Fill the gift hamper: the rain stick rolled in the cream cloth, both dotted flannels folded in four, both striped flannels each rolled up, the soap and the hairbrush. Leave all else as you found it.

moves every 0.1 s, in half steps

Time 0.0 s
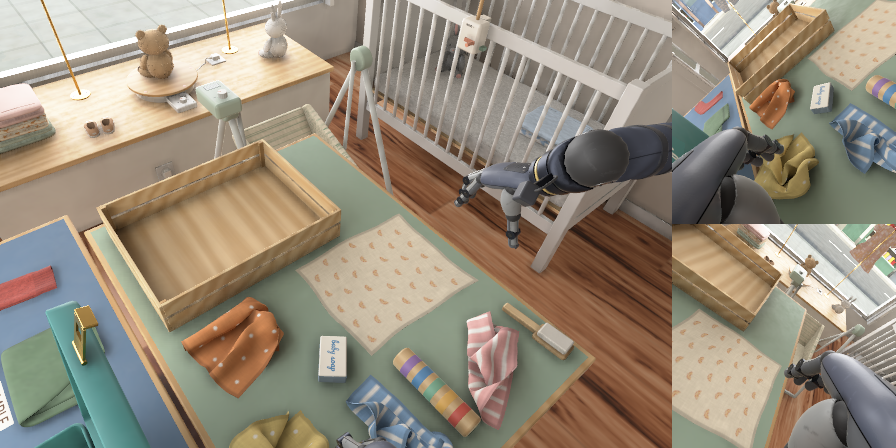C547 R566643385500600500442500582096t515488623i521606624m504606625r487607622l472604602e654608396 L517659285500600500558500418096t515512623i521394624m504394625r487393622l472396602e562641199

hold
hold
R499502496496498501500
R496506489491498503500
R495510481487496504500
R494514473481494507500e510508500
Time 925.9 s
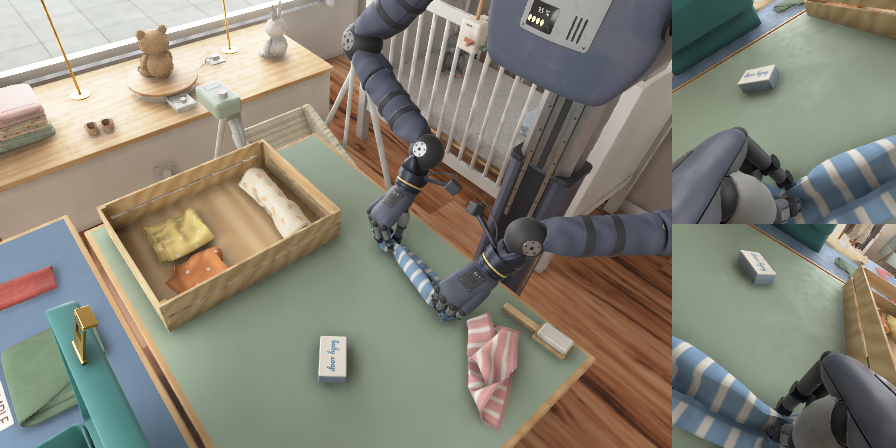C547 R534699418510599488418501443000t513536625i518550625m507545563r490543556l478542551e515625507 L556699381489598518583499556000t516464625i521449626m506455563r490457556l478458551e661635381

R500486500495502505500t504519494i502483493 L500488500495500505500t501483494
R500482500495500507500 L500482500495500507500
R500480500494500509500 L500478500494500509500
R500478500494500511500 L502476502494500509500
R498476500494500511500 L502476502492500511500e515494507
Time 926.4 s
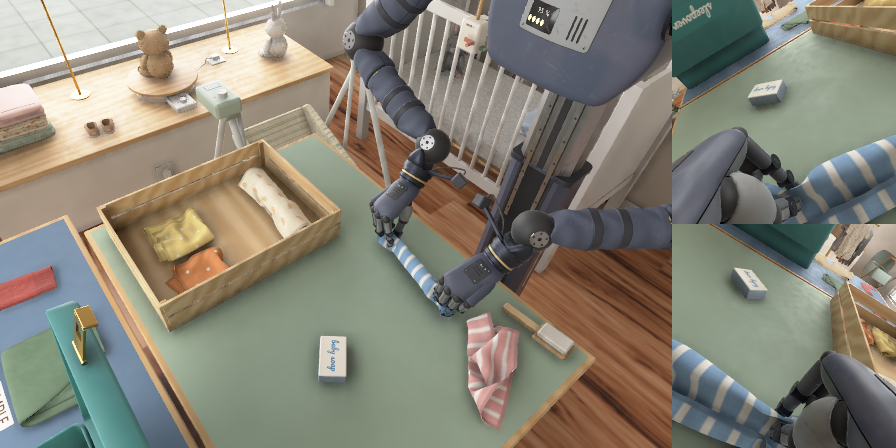C547 R533694418502599483417492444000t512535625i517550625m507545563r490543556l478542551e516624508 L556694381483598513583507556000t516463625i522449626m506455563r490457556l478458551e664635384

R498474498492500511500 L500474502492500511500e517494509
R500472498492500511500 L502474502492500511500e518496515
R500470500492500513500 L500472500492500513500e519496517
R500470500492500513500 L502470500491500515500e519494519
R500468500490500514500 L500466502491500515500e521492522
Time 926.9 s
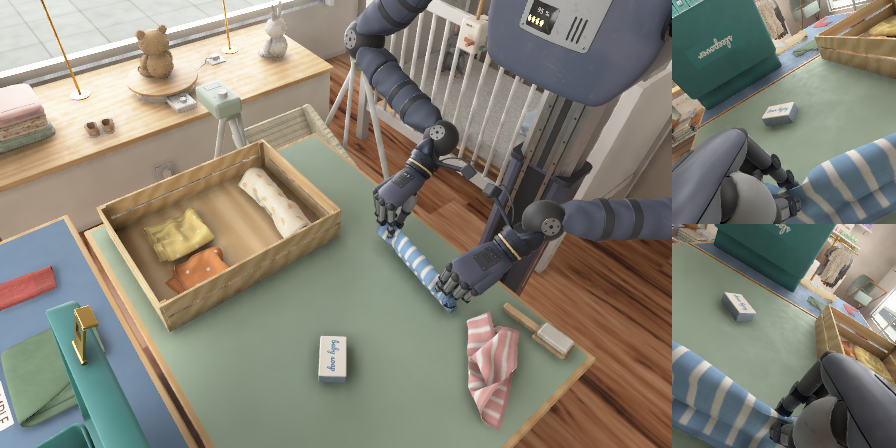C547 R533686417491596475419478445000t512535625i517550625m507545563r490543556l478542551e517624510 L556686381471595505581522555000t516463625i522449626m506455563r490457556l478458551e669633387

R500466500490500514500 L502466502490500514500e520492526
R500468502490500514500 L502468500490500514500
R500470500491500515500 L500470502491500515500
R500474500494500511500 L500474502492500511500
R500480500494500509500 L502480500494500509500
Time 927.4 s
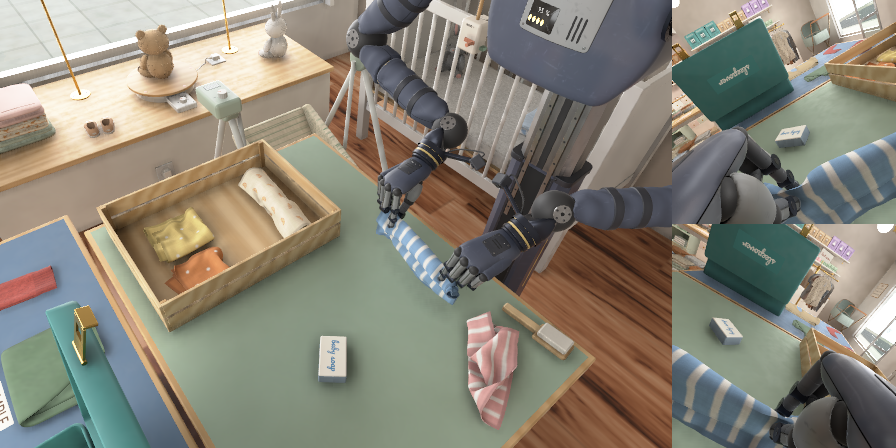C547 R532678417480593468422465447000t512535625i517550625m507545563r490543556l478542551e518624512 L556678381460592498578535552000t515463624i522449626m506455563r490457556l478458551e674631394

R498490500 L500488500497500506500
hold
hold
R500500500
hold
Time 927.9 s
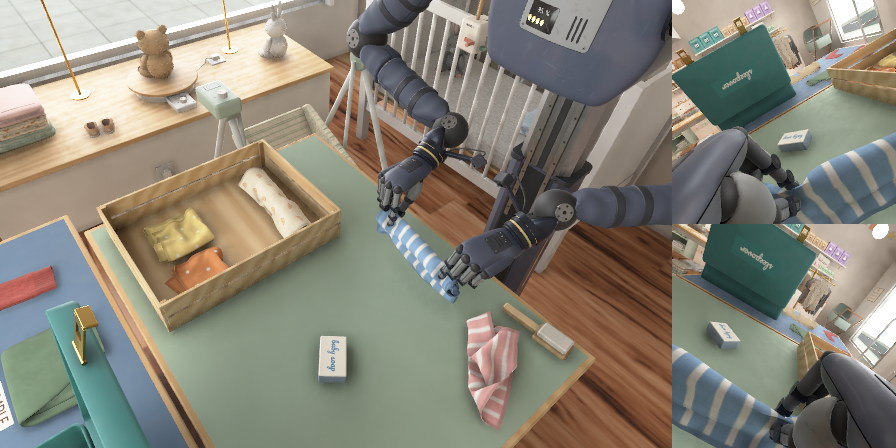C547 R532677417478592467423463448000t512535625i517550625m507545563r490543556l478542551e518624512 L555677381458591497577537552000t515463624i522449626m506455563r490457556l478458551e674631395

hold
hold
hold
hold
hold
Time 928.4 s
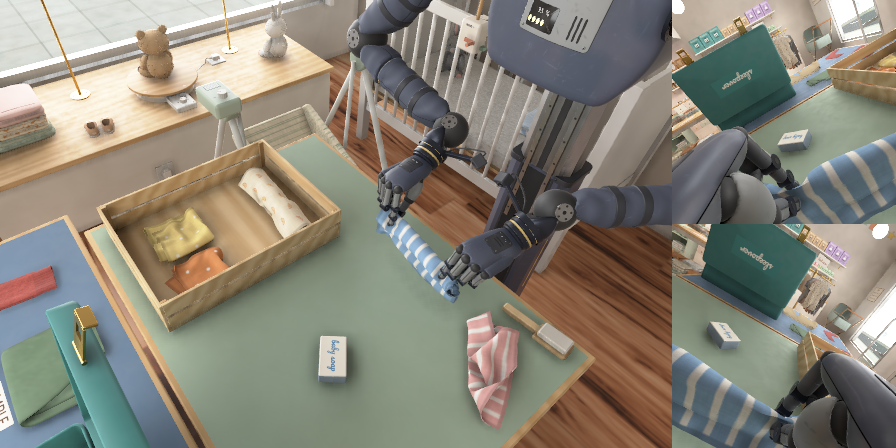C547 R532677417478592467423463448000t512535625i517550625m507545563r490543556l478542551e518624512 L555677381458591497577537552000t515463624i522449626m506455563r490457556l478458551e674631395

hold
hold
hold
hold
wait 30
R498504500497500504500 L500506498497500504500
